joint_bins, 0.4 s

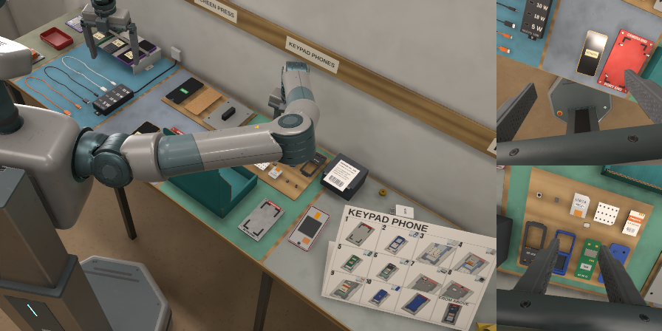R joints -20 105 8 96 -77 76 -151, 470 -637 161, -1 1 -100, 36 93 0, 57. L joints 111 8 -85 93 111 -96 87, 518 -66 348, 0 0 -100, 0 -100 0, 128. Torso joints 706. Base. Camera -593 -632 1279, 63 7 -77, 16 -99 5

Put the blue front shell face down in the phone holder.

51 154 141 81 166 79 111 114 128 128 128 128 128 128 128 255 127 128 128 128
